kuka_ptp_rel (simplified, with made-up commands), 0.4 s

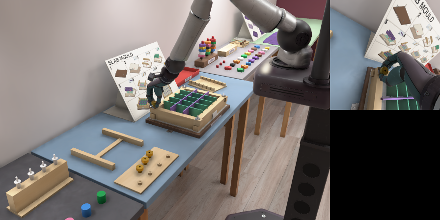R joints -41 60 -24 101 66 -8 -17, 568 137 939, -1 -1 -100, 95 -31 -1, 14, tips 17 32 124, 24 62 125, 6 60 125, -10 43 56, -22 42 51. Torso joints 860. Base. Camera -125 1206 1524, 46 -77 -44, -86 -52 1

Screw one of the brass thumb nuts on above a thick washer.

PTP_REL {A1 -17.85, A2 15.49, A3 -24.63, A4 -3.14, A5 -3.70, A6 21.73, A7 31.80}
GRIP(0.0)
SET_thumb({thumb_x -0.3, thumb_y 0.8, thumb_z 0.9})
